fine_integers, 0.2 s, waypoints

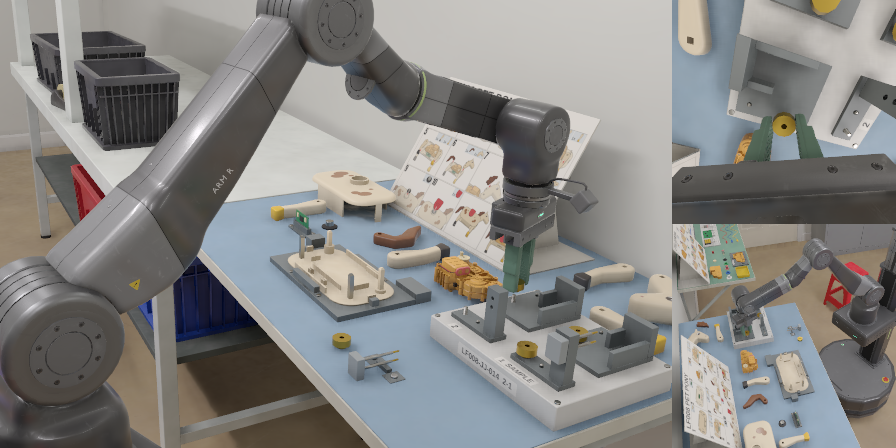R 679 -211 79, 0 0 -100, -100 0 0, 25. Base. Camera -289 -642 545, 73 58 -36, 63 -77 3
67872,-21077,7855,22192,-22199,4,2523,0,0,0

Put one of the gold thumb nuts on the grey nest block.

67886,-21069,7259,22157,-22235,-14,1631,10,97,-5
